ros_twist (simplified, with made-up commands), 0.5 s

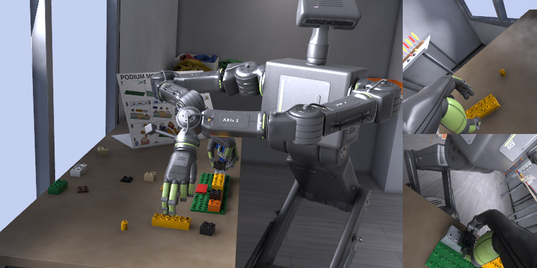R 239 -188 800, 0 1 -100, -49 87 1, 26, tips 14 26 124, 23 67 125, 6 67 124, -10 43 56, -22 42 51. L 580 -112 796, 0 0 -100, -89 -45 0, 46, tips 15 -16 124, 24 -77 125, 7 -77 126, -10 -40 66, -22 -39 59. Base. Camera 1439 547 1293, -79 -54 -27, -58 81 6

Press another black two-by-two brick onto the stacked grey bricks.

right_twist: {linear: {x: 0.001, y: 0.000, z: 0.017}, angular: {x: 0.00, y: 0.00, z: 0.00}}
right_gripper: {position: 0.013}
right_thumb: {thumb_x: -0.004, thumb_y: -0.053, thumb_z: 0.016}
right_index: {index_x: 0.003, index_y: 0.025, index_z: 0.006}
right_middle: {middle_x: 0.001, middle_y: 0.025, middle_z: 0.007}
right_ring: {ring_x: 0.000, ring_y: 0.000, ring_z: 0.000}
right_little: {little_x: 0.000, little_y: 0.000, little_z: 0.000}
left_twist: {linear: {x: -0.001, y: -0.005, z: -0.060}, angular: {x: -0.01, y: 0.01, z: 0.02}}
left_gripper: {position: 0.039}
left_thumb: {thumb_x: 0.001, thumb_y: -0.002, thumb_z: 0.000}
left_index: {index_x: -0.001, index_y: 0.002, index_z: 0.000}
left_middle: {middle_x: -0.002, middle_y: 0.003, middle_z: 0.001}
left_ring: {ring_x: 0.000, ring_y: 0.000, ring_z: 0.000}
left_little: {little_x: 0.000, little_y: 0.000, little_z: 0.000}
cmd_vel: {linear: {x: 0.000, y: 0.000}, angular: {z: 0.000}}
